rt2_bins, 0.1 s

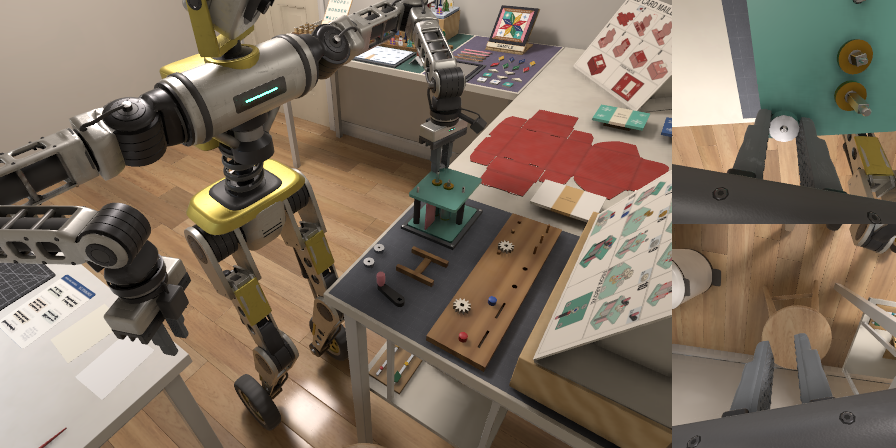R 301 -358 194, 0 0 -100, -50 87 0, 20. L 280 365 122, 0 -1 -100, -17 -99 1, 23. Base. Camera 763 -420 715, -57 50 -65, 71 70 -8

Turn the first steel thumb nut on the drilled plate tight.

0 128 128 128 128 128 128 209 128 128 128 128 128 128 255 128 128 128
